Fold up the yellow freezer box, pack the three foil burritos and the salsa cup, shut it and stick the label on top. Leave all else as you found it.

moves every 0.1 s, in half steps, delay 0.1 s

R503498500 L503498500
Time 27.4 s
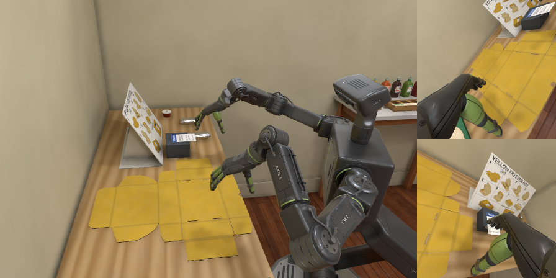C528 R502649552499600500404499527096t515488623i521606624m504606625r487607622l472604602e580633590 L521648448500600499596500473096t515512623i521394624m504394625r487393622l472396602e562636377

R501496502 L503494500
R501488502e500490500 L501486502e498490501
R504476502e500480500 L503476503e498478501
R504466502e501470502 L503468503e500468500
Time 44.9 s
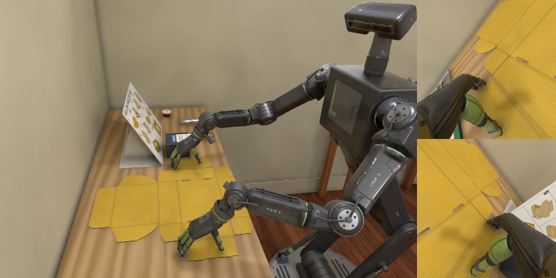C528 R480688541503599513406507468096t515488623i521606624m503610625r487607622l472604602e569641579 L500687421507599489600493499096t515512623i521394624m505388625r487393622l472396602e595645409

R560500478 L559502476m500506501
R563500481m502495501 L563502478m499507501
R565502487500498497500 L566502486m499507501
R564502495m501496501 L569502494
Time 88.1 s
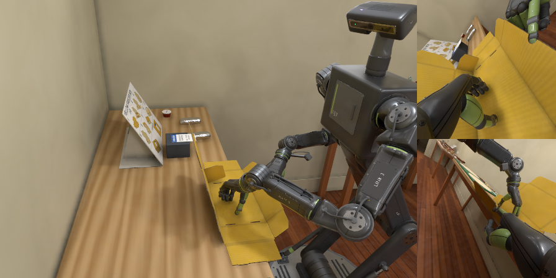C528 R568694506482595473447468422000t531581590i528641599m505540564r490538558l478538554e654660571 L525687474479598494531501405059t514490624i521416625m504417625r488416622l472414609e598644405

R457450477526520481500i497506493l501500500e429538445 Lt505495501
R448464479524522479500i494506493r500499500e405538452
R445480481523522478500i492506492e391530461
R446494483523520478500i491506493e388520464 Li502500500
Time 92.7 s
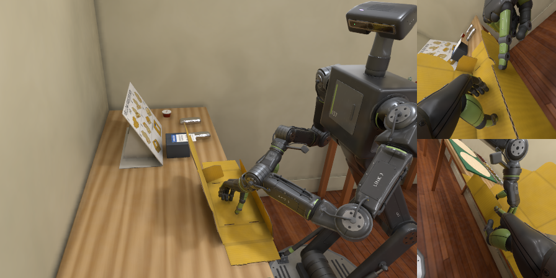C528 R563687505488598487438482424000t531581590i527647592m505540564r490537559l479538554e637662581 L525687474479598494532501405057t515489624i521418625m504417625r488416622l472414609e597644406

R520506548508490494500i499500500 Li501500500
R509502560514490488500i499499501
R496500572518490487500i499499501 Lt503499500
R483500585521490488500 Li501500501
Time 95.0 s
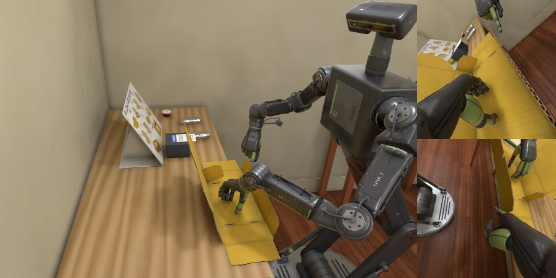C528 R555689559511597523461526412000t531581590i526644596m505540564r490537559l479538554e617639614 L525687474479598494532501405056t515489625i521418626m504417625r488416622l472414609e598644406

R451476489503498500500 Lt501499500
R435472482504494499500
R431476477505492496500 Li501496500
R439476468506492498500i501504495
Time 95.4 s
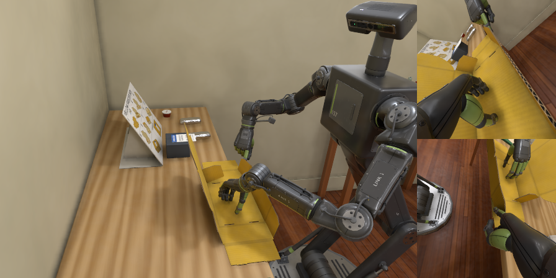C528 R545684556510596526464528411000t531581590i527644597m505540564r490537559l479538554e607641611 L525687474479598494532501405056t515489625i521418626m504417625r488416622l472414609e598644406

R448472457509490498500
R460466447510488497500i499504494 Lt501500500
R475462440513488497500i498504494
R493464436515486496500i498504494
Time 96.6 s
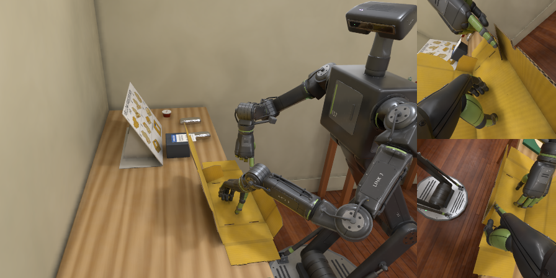C528 R544671528509585552493553415000t531581590i532649589m505540564r490537559l479538554e571639586 L525687474479598494532501405056t515489624i521417625m504417625r488416622l472414609e598644406

R507502499i495502497 Lt500501501
Ri492501498
R500500500i491497504
Ri493491511
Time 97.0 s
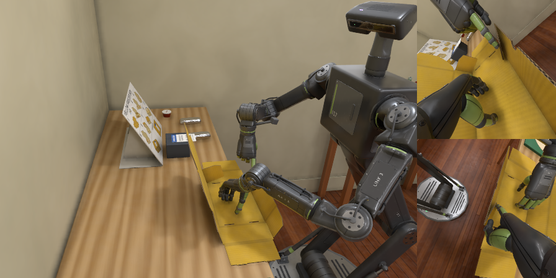C528 R545671528509585552493553415000t531581590i525650587m505540564r490537559l479538554e571640587 L525687474479598494532500405056t515489625i521417625m504417625r488416622l472414609e598644406

Ri499491511 Li502495501
R493498504i507490511 Lt500501500
R482494510497504503500i509493508
R474494522493508504500i510495505 Lt500502499
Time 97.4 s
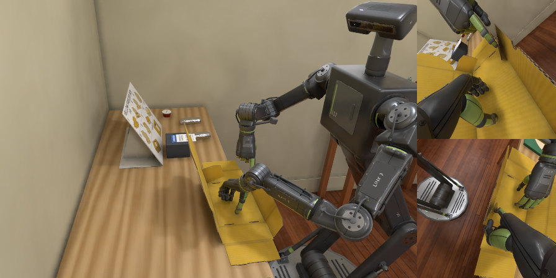C528 R543671529509586551491552415000t531581590i526638602m505540564r490537559l479538554e571639587 L525687474479598494532501405056t515489625i521417626m504417625r488416622l472414609e598644406

R469496534491512505500i509498502 Li501495500
R468498543490514506500i506503497
R476502546487514506500i500507493
R485508541490512506500i495506493
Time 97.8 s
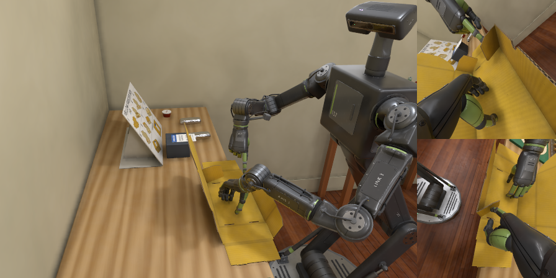C528 R538671536511589544482545413000t531581590i534639602m505540564r490537559l479538554e574637593 L525687474479598495532502405057t515489624i521417626m504417625r488416622l472414609e598645405

R492508533491508505500i494504496 Lt500501501
R498508525494506502500i495501499
R500508521497504503500
R500508518497504503500
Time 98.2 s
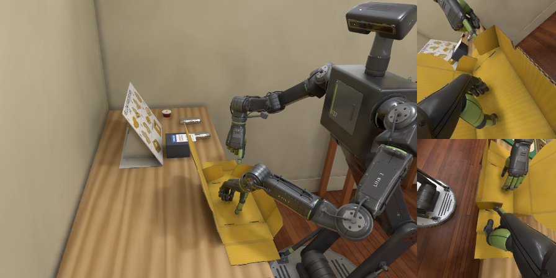C528 R536673543510592537475539411000t531581590i527643597m505540564r490537559l479538554e581636602 L525687474479598494532501405057t515489624i521417626m504417625r488416622l472414609e598644406

R500508518496504501500
R506512519493504501500 Lt500502500
R512514521491506502500
R526520518487508506500
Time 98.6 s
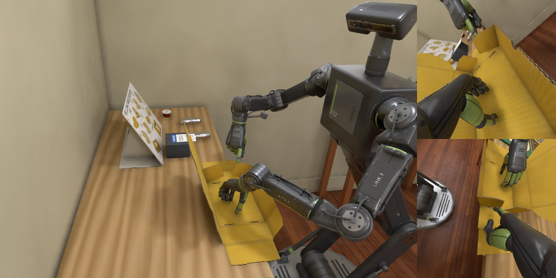C528 R537676547511594532471534410000t531581590i527643597m505540564r490537559l479538554e587635607 L525687474479598494532501405057t515489624i521418626m504417625r488416622l472414609e598644406

R537526513479512510500
R549530508475514511500
R557532502472514513500 Li502494500
R561534498470514515500
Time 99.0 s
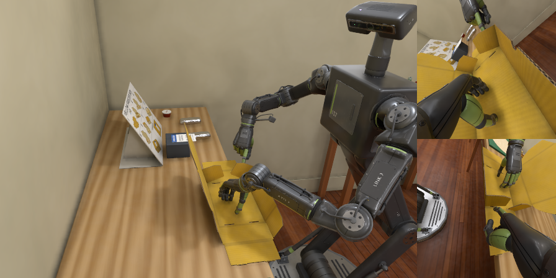C528 R547683549505599514460514409000t531581590i527643597m505540564r490537559l479538554e605630618 L525687474479598494532501405057t515489624i521418626m504417625r488416622l472414609e598644406

R563534497469514516500e594464536
R559530486472514513500
R551526470477512509500
R537518451482508507500
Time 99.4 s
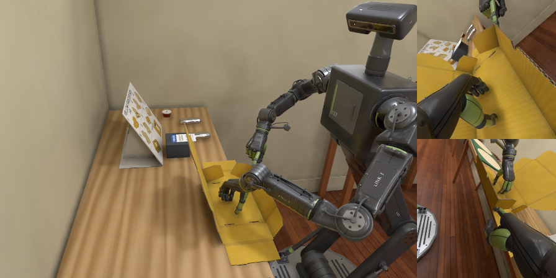C528 R560689545495600492451491413000t531581590i527643597m505540564r490537559l479538554e622626623 L525687474479598494532501405057t515489624i521417625m504417625r488416622l472414609e598644406

R520506434 Li502494500
R504496431498502501500
R489490441498500501500 Lt501502501
R479486457
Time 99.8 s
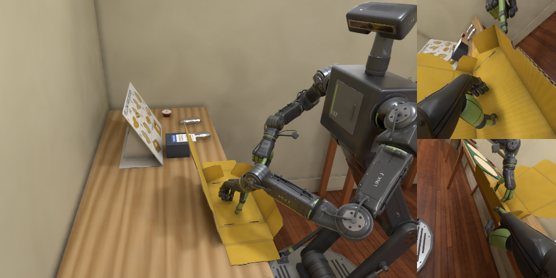C528 R561689531492599488450486415000t531581590i527643597m505540564r490537559l479538554e625639614 L525687474479598494532501405057t515489624i521417625m504417625r488416622l472414609e598644406

R471484472
R474486482 Lt501503500
R481488487i500501499 Li501496500
R489494491i500502498
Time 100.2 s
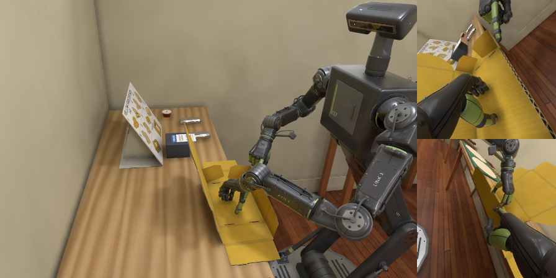C528 R557686527493599488450486415000t531581590i527643598m505540564r490537559l479538554e620644611 L525687474479598494532501405057t515489625i521416625m504417625r488416622l472414609e598644406

R499498496
R506500500i499502497 Li501496500
R511502504i499501499
R512504511i499500500 Li501497500
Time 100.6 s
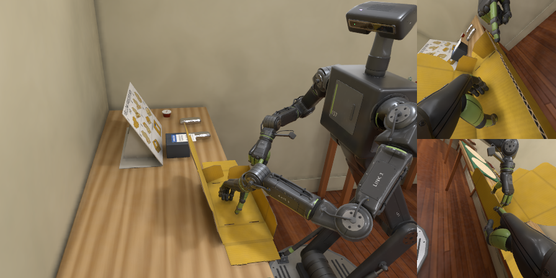C528 R557686527493599488450486415000t531581590i527645595m505540564r490537559l479538554e620644610 L525687474479598494532501405058t515489624i521416625m504417625r488416622l472414609e598644406

R511504519i500499501
R509506532i500498501 Lt502503500i501497501
R505510546i500499501e516458534
R498514562497500500500 Lt502502500i500498501
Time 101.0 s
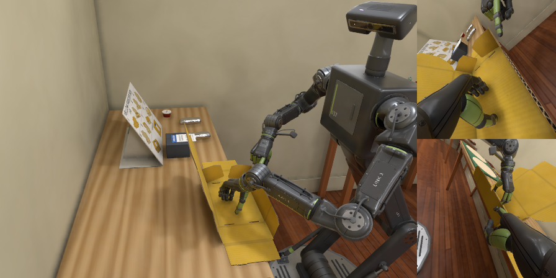C528 R560688534493599488450486415000t531581590i526643596m505540564r490537559l479538554e624636617 L525687474479598494532501405058t515490624i521416625m504417625r488416622l472414609e598644406

R489518577494498502500
R483520585493498504500e485410550
R478520592495498504500e499438530
R475522594495498504500e531492503
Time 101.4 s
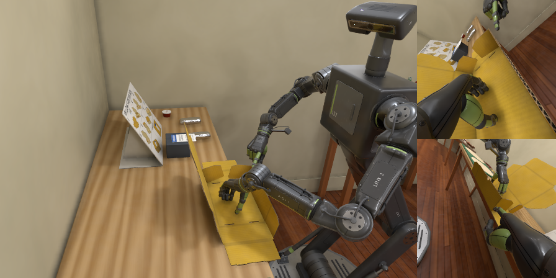C528 R556692553491598483452481415000t531581590i526643597m505540564r490537559l479538554e623619626 L526687474479598495531502405058t514490624i521417626m504417625r488416622l472414609e598645406

R475522597493498504500e550528484
R482518578493498504500e535530483 Lt503501501
R491508536e513514491 Li501498500
R497500505501498502500e502504499
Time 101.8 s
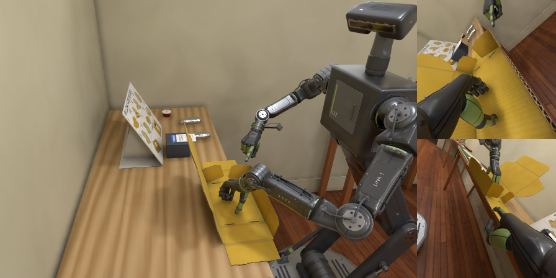C528 R553696569488597478453475415000t531581590i526643597m505540564r490537559l479538554e630624624 L526687474479598495531501405058t514490624i521417626m504417625r488416622l472414609e598644406

hold
hold
Lt504501500
R500502497500502500500
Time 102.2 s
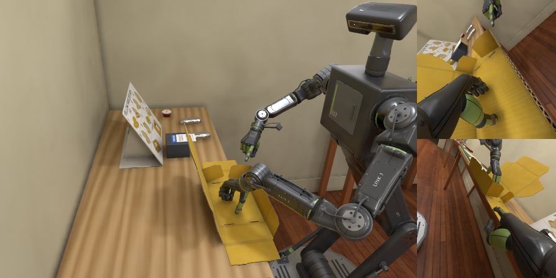C528 R552696569488597479454476415000t531581590i526643597m505540564r490537559l479538554e630624624 L525687474479598494531501405058t514489625i521416626m504417625r488416622l472414609e598645406

R505524490495512504500 Li501499500
R511546482490526506500
R513554478488530508500
R506552479489528509500
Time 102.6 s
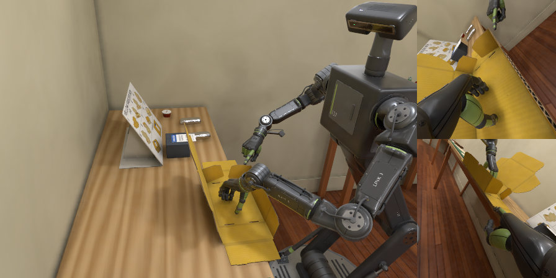C528 R554704566481595475442468425000t531581590i526643597m505540564r490537559l479538554e639633617 L525687474479598494531501405058t515490624i521416625m504417625r488416622l472414609e598645406

R488540479491522508500
R469524479495514504500
R455506481498508501500 Li501500500
R449490480e454504508
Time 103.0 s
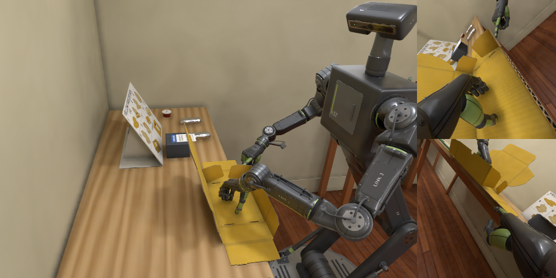C528 R550710562474593473435463434000t531581590i526643597m505540564r490537559l479538554e641641610 L525687474479598494531501405058t515489624i521416625m504417625r488416622l472414609e598645406

R454470476500498500500e447486524
R463454471503494500500e446470535
R465444462505490496500i501501499e435462537 Lt504500500i500500501
R463438450506484495500e425466529
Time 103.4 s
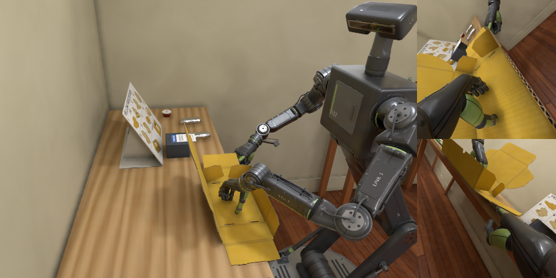C528 R540702555476594474437465431000t531581590i526643597m505540564r490537559l479538554e626637616 L525687474479598494531501405058t515490624i521417625m504417625r488416622l472414609e597645406

R459442446508478494500e421482512 Li500500501
R458450444509474492500i501502498
R462452446511470491500 Lt504499500i501500500
R473456450513468491500i502504495
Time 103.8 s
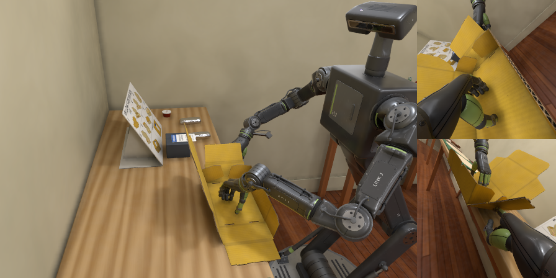C528 R531691544486597478451474417000t531581590i527643598m505540564r490537559l479538554e609635616 L525687474479598495531502405058t515490624i521417626m504417625r488416622l472414609e598645406

R486472468509480495500i502504494
R495488488 Li500501500
R500498497500498500500i502503494
Ri501502497
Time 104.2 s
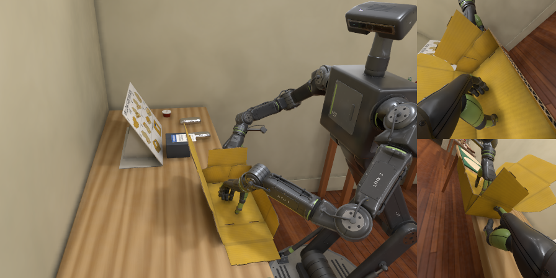C528 R530687540490598481458479412000t531581590i527645594m505540564r490537559l479538554e603636614 L525687474479598495531501405058t515490624i521417625m504417625r488416622l472414609e598645406

R500498497i501500500 Lt504498501
Ri500496505
Ri500496505
R503500500i500496505
R514508517i501496505
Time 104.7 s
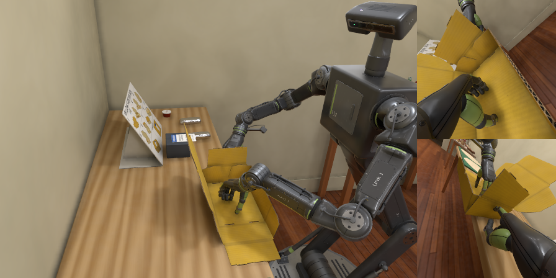C528 R530687540490598480458478412000t531581590i526642598m505540564r490537559l479538554e603636614 L525687474479598494531501405058t515490624i521417625m504417625r488416622l472414609e597645406

R528514536502498499500i501496505 Lt504498501i500502501
R542514546502496499500i502499502
R551510548502494499500i503504496
R561502550502494499500i503509489 Lt504497500
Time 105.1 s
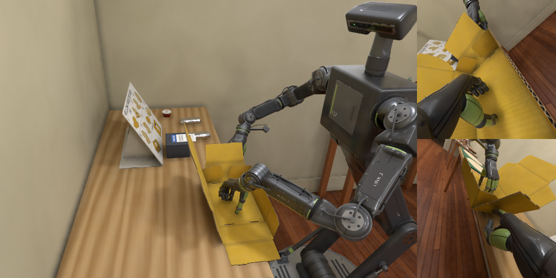C528 R537690549491598481459479411000t531581590i527638603m505540564r490537559l479538554e611629620 L525687475479598494531501405058t515490625i521417626m504417625r488416622l472414609e597644406

R563492549500494500500i500506493
R550478552500492500500i499502497
R531462555498490501500i498499501
R508442553496486501500
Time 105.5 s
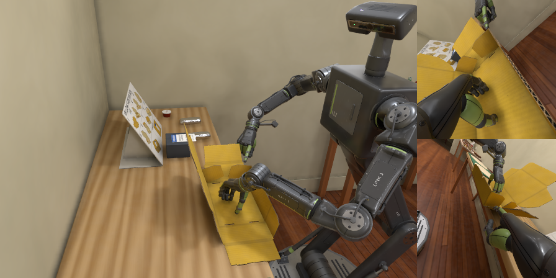C528 R549687561492598480464478409000t531581590i528644596m505540564r490537559l479538554e619615628 L525687474479598494531501405058t515490625i521417626m504417625r488416622l472414609e598645406

R490434550497484500500 Lt504497500i500502500
R487454532497490500500i500500501
R495482510
Li500502500
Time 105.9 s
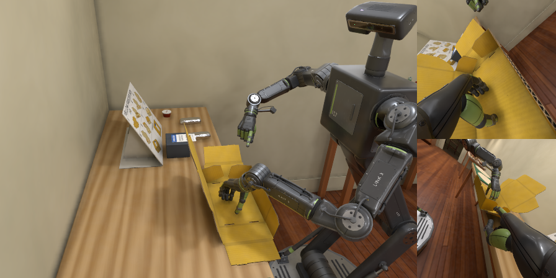C528 R548676569493597476473475407000t531581590i527644596m505540564r490537559l479538554e620610629 L525687474479598494531501405058t515490625i521417626m504417625r488416622l472414609e598645406

Ri500500499
R499500498i500501498 Lt505496500
Ri500502496e508520494
Ri500504495e518546484 Li501502500
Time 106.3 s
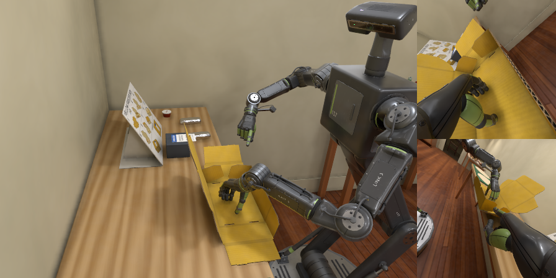C528 R548676569493597476472475407000t531581590i527643598m505540564r490537559l479538554e621612629 L525687474479598494531501405058t515490624i521417626m504417625r488416622l472414609e598644406

Re523562478
Re522564473 Li500503500
Ri500500499e518566469
Ri500499501e514566464 Li500503500
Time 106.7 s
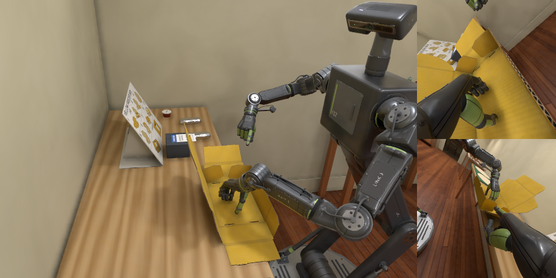C528 R548676569493597476472475407000t531581590i527646594m505540564r490537559l479538554e626626623 L525687474479598494531501405058t515490624i521416625m504417625r488416622l472414609e598644406

R500498494t499491511i499489512m500498510r500498509l501498507e513564460 Lt505496500i500503500
R511482473504496502500t490450533i495447531m499515548r498511546l501502534e511548467
R523460447508492504500t489439531i495446528m499536557r496539560l496530552e508518488 Li500504500
R530450433510490505500t488448519r496542546l489545544
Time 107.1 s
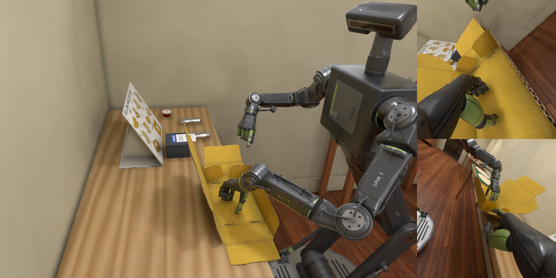C528 R549675567493597477474476407000t529568605i525629611m506538581r491534574l482535566e628635617 L525687474479598494531501405058t515490624i521417625m504417625r488416622l472414609e598644406

R527450427510490505500t491469504i498480502m499526514r499535518l494539520 L504518492
R516456420510490505500m500514505r501517503l501522502 L507498478
R504462415508488506500t497493500m500509503l501511499 L511472457
R490468408509488508500l501507499 L512460434t501500500
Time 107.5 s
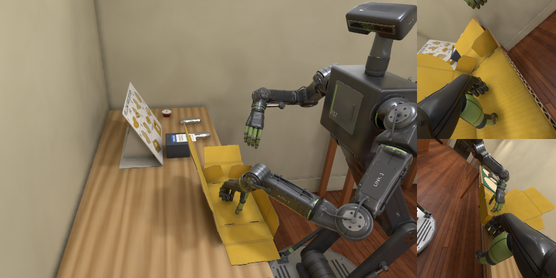C528 R554663549489598485483484403054t516513624i521584625m504580624r488581621l472580610e621633619 L527686471480598493531500405053t519486624i521419625m504417625r488416622l472414609e599643402

R482472405511488507500e399522470 L518468416t497502500i500498500
R477474402511488507500e391542443 L521482404t496503500
R473478400509488508500e390546423 L523486397
R461484405509490508500 L521488395498500501500i500499500
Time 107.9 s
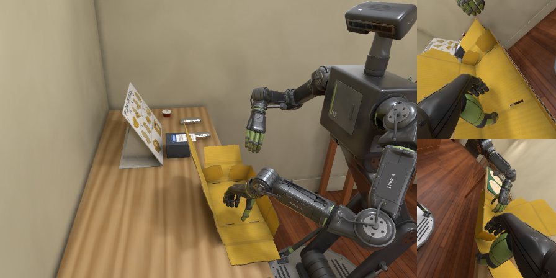C528 R550658529485599493493492401057t515511624i521583625m504583625r488584621l473585609e597640608 L530681453480598494531500405055t516488624i521418625m504417625r488416622l472414609e608637389

R449492412508490506500 L520488399496502501500t499501500
R439500418505492506500 L512492406488504502500
R431506425504494505500 L506496411480506504500
R432514432503496503500 L500496419473510505500
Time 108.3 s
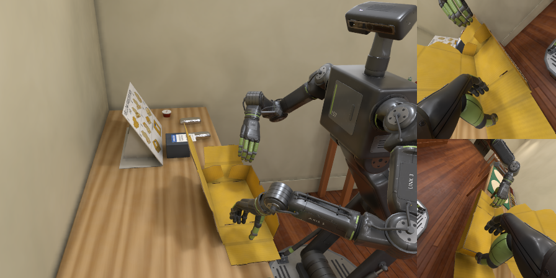C528 R537657509481598498499498400057t515511624i521583625m504583625r488584621l473585609e578644588 L533679430478597488529495404057t515489624i521418625m504417625r488416622l472414609e616630380

R434520435503496503500 L495498423468512506500
R446538446501496504500 L493500427465514506500
R461560457501498504500 L493500427464514507500
R477582470 L494498450474508506500
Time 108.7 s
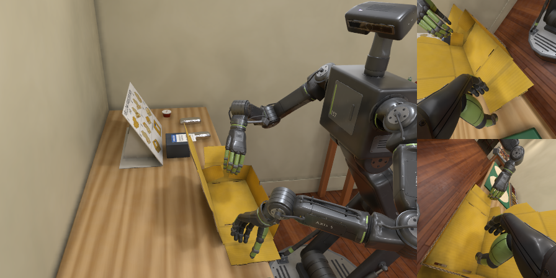C528 R525662497480598500502500400057t515511624i521583625m504583625r488584621l473585609e571644577 L532679414473592471522476405057t515489624i521418625m504417625r488416622l472414609e617626378

R489594481 L499498480
R496570493
R501530502
R503504503
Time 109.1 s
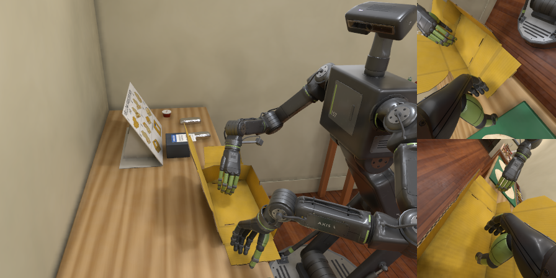C528 R521680491479598500503501400057t515511624i521583625m504583625r488584621l473585609e574649572 L531679407470587461519466408057t515489624i521418625m504417625r488416622l472414609e617624377

hold
hold
hold
hold
R502496506 L502496506
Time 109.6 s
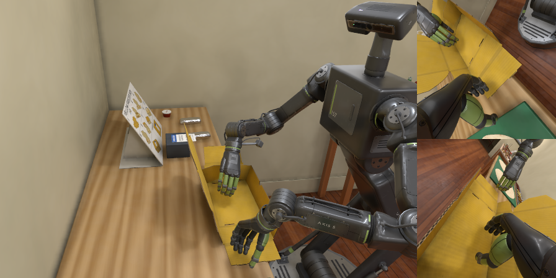C528 R521681491479598500502500400057t515511624i521583625m504583625r488584621l473585609e574649572 L531679407470587462519466408057t515489624i521418625m504417625r488416622l472414609e617624377

hold
hold
hold
L501498502t515489500i500491500m500509500r500511500l499508501
Lt514484501i500487499m499507502r497507502l498513502
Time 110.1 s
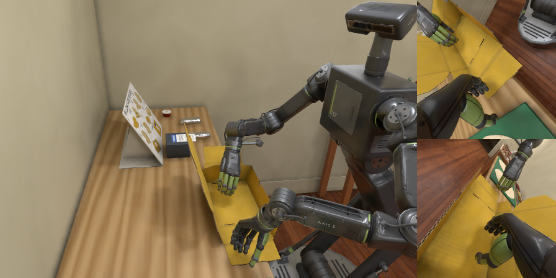C528 R521680492479598500502500400057t515511624i521583625m504583625r488584621l473585609e574649572 L531678407470587462519466408056t516489624i521417625m504418625r488417622l472415609e617624377

Lt513473496i501486499m500513497r498514498l499513501
Lt505468490i502486498m501513496r499513497l500513500
Lt503468487i502486497m501513496r501513497l501513499
Lt501471483i502486496m501512495r502513496l502512498
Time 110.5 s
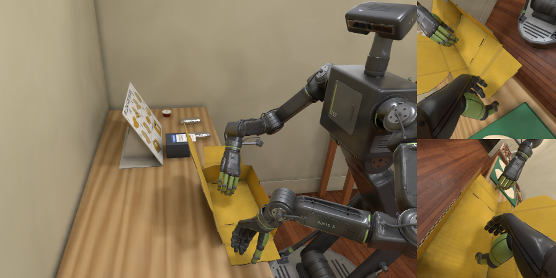C528 R521680492479598500502500400057t515511624i521583625m504583625r488584621l473585609e574649572 L531679407470587462519466408031t531462621i522401624m504432623r486432621l471430611e617624377

Lt500475481i501486495m500512494r502512495l503511498
Lt500479481i501487494m500512493r502512494l504511497
Lt500484485i501487493m500511493r502511494l504510496
Li501489493m500510492r501511493l504510495
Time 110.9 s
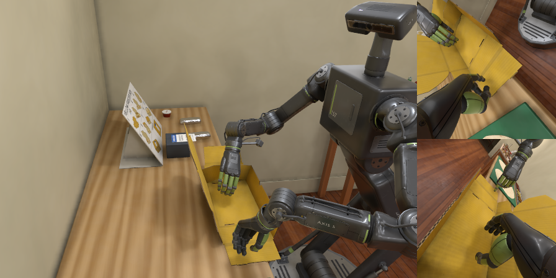C528 R521680492479598500502500400057t515511624i521583625m504583625r488584621l473585609e574649572 L531679407470587462519466408000t531425597i524381617m505449615r488449614l475447608e617624377

Li501490493m500510492r501510492l504510495
Li501491493m500509491r501510492l503510494
Lt503500499i501491493m500508491r502509491l505509494
Lt504500499i501492492m501508490r501508491l507508494e501520510
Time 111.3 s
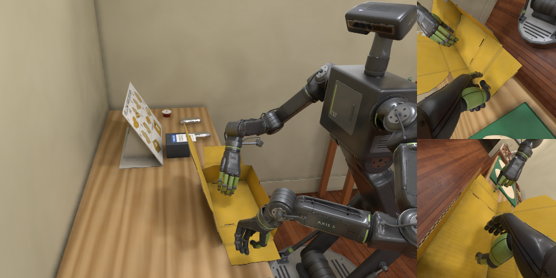C528 R521680492479598500502500400057t515511624i521583625m504583625r488584621l473585609e574649572 L531679407470587462519466408000t532419591i525369609m505460606r490461605l475457603e617624377

Lt504500499i501494494m501507490r501508491l508507493e504538520
Lt504501499i501496495m500506490r501507490l509505493e504544526
Lt497501501m500506490r501506490l507504494e503546529
Lt495500501m500503491r501506490l505503494e502546533
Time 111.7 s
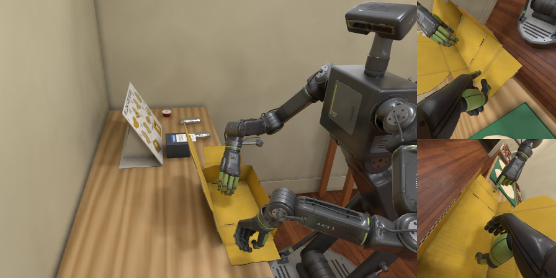C528 R521680492479598500502500400057t515511624i521583625m504583625r488584621l473585609e574649572 L531678407470587462519466408000t537419589i526362604m505470592r491472592l482469593e618633382

Li500496495m500501493r500504491l504501496e500546537
Lm500500495r500502492l504500496e498544538
Lt499500500i500496495m500499495r500501494l504500496e497534531
Li501496495m500499496r500500495l504500496
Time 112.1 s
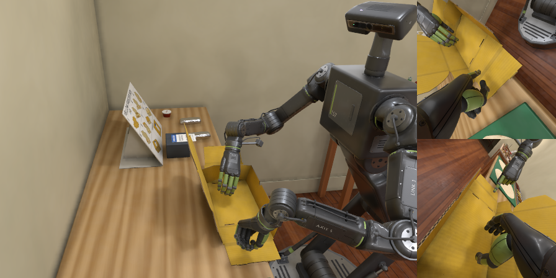C528 R521680492479598500502500400057t515511624i521583625m504583625r488584621l473585609e574649572 L531679407470587462519466408000t532419591i526361602m505472582r492476582l483471588e618642389

Li501496495m500498496r500500495l504500496
L501498502i501496495m500498496r500499496l504500496
Li500496495m500498496r499499496l504500496
Li500496495m500498496r499499496l504500496
L485494489i500496495m500498496r499499496l503500496
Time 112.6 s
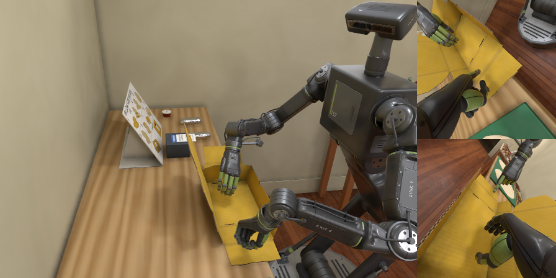C528 R521680492479598500502500400057t515511624i521583625m504583625r488584621l473585609e574649572 L531679407470587462519466408000t532419591i526359600m505469575r492475575l483472583e618642390

L460488468i501496495m500498497r499499496l503500496
L441488461i501496495m500498497r499498496l503500496
L433494468i501496495m500498497r500498497l503500496
L427498478i500497496m500497497r500498497l503500496
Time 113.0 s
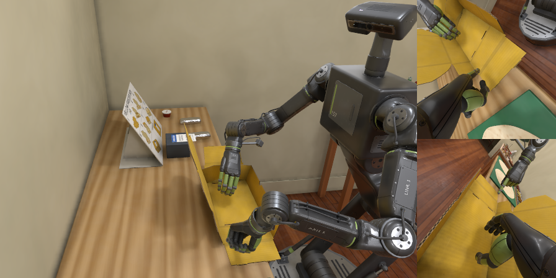C528 R521680492479598500502500400057t515511624i521583625m504583625r488584621l473585609e574649572 L521677401470587462519466408000t532419591i527356597m505467571r492472570l483473579e608639391

L423502487i500499498m500497497r499498497l502500496
L444502495m500497497r499498497l502500496
Li500499499m500497497r499498497l501500496
Li500497496m500497497r500498497
